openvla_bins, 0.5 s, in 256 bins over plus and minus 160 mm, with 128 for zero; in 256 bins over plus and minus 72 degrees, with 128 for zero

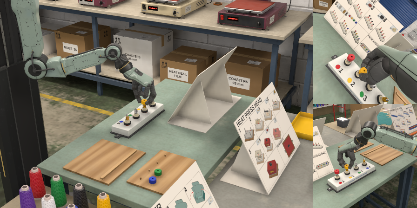R -57 -18 2089, 2 90 44, 97 9 -23, 19, tips 20 37 148, 31 76 150, 8 75 150, -13 52 67. Base. Camera 988, -2 -90 -43

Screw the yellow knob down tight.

128 128 129 129 182 155 9 128 128 128 128 128 128 128 128 128 128 128 128 128 128 128
